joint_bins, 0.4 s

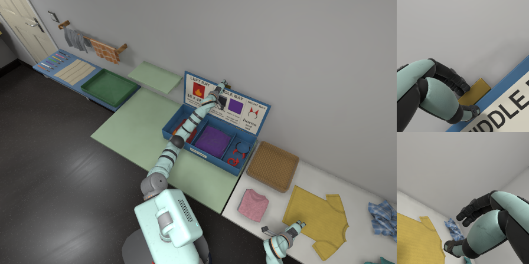R joints 44 54 -16 126 56 -98 78, 547 -238 312, 50 0 -87, 87 1 50, 35, tips 12 16 105, 18 63 106, 3 63 105. L joints 57 53 5 62 19 -45 37, 696 593 416, 68 39 -62, -54 -31 -78, 27, tips 13 -21 105, 17 -59 106, 3 -61 106. Torso joints 262. Base. Camera 60 -181 1385, 28 48 -83, 87 -49 1

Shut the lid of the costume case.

128 128 128 128 128 128 128 111 128 128 128 128 128 128 128 128 128 131 130 130 135 144 102 127 34 128 128 128 129 129 127 128 130 127 128 128 128 128
